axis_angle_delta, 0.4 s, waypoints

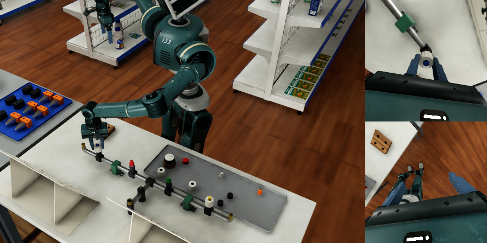R 300 -297 1226, 0 0 -100, 0 -100 0, 110. L 528 195 958, 0 0 -100, 96 -29 0, 32. Base. Camera 721 1441 2127, -34 -68 -65, -90 44 1

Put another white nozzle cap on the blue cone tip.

right position: 0.0 0.0 -0.1; rotation: 0.68 -0.73 0.03 0.4
left position: 0.0 0.1 0.0; rotation: 0.00 0.00 -1.00 51.4; gripper: 2.1
base: 0.0 0.0 0.0
